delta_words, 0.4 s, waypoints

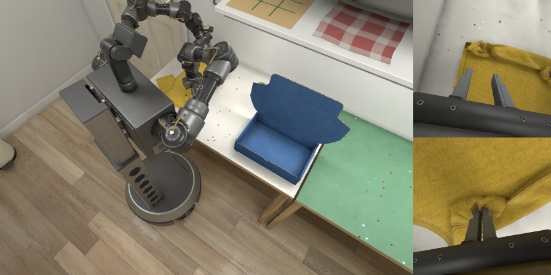R -82 1027 913, 4 100 -3, 91 -2 42, 4. L 12 945 1139, 46 82 -34, -60 0 -80, 37. Base. Camera 1060, -1 86 51, 100 1 0

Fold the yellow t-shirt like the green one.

R left 2 up 2 away 1 open 26 L left 7 up 1 away 1 tipaway 4 cw 9 B500500500
